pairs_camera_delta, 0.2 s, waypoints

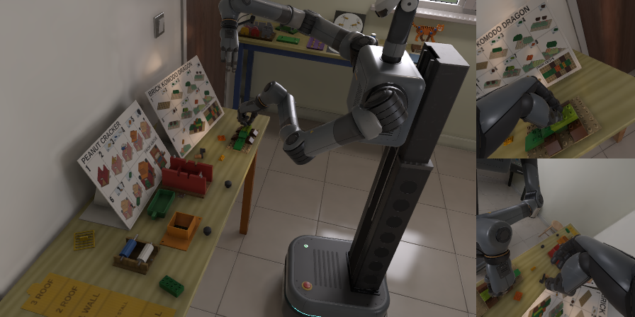R -26 -357 1563, -8 81 59, 1 59 -81, 31, tips 17 23 124, 26 71 125, 6 70 124, -13 40 67. L 40 -157 1755, -4 72 69, 95 25 -21, 0, tips 17 -39 124, 24 -52 125, 6 -52 125, -13 -40 67. Camera 977, 7 -81 -59

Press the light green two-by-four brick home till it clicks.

R: position x=+0 y=+0 z=+0 rotation rx=+0.2 ry=+0.0 rz=-0.3 grip=+1 thumb thumb_x=+0 thumb_y=+0 thumb_z=+0 index index_x=+0 index_y=+0 index_z=+0 middle middle_x=+0 middle_y=-1 middle_z=+0 ring ring_x=+0 ring_y=+0 ring_z=+0 | L: position x=-2 y=+19 z=+14 thumb thumb_x=+1 thumb_y=-12 thumb_z=-4 index index_x=-1 index_y=+6 index_z=-2 middle middle_x=+0 middle_y=+6 middle_z=-2 ring ring_x=+0 ring_y=+0 ring_z=-4
